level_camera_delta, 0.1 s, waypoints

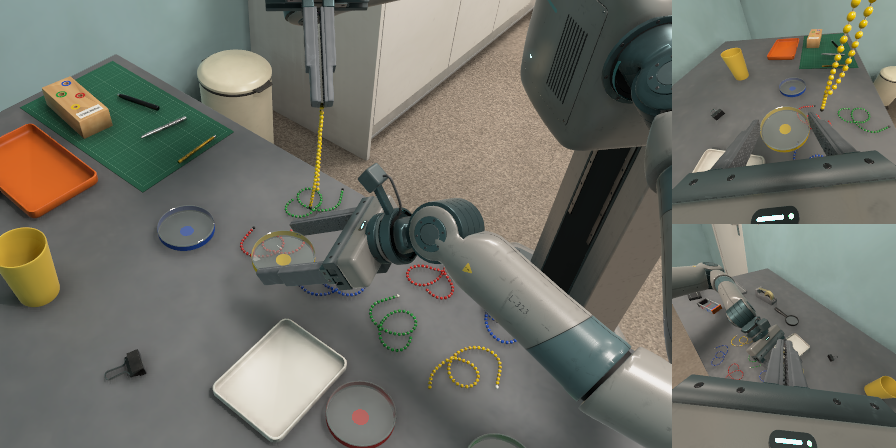R 2 464 653, 7 59 -81, -100 0 -8, 3. L -44 692 599, -75 56 34, 41 0 91, 89. Camera 780, 3 73 69, 100 -4 0

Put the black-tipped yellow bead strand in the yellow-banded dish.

R475492474498500500501 L517494515500500500494
